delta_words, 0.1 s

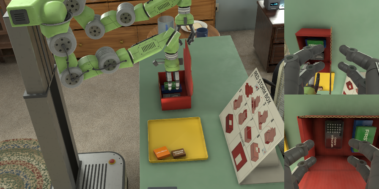R 70 1056 1521, 0 100 1, -6 -1 100, 62, tips 18 -39 147, 18 39 147, -18 39 147, -18 -39 147. L 150 935 1714, -1 98 -19, 100 1 3, 26, tips 18 21 147, 18 -22 147, -18 -21 146, -18 21 147. Base. Camera 1172, -4 59 81, 100 8 0

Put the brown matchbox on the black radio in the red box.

R right 6 up 2 near 55 ccw 1 close 10t500505500i500495500m500495500r500505500 L right 0 tipaway 0 close 1t500500500i500500500m500500501r500500500
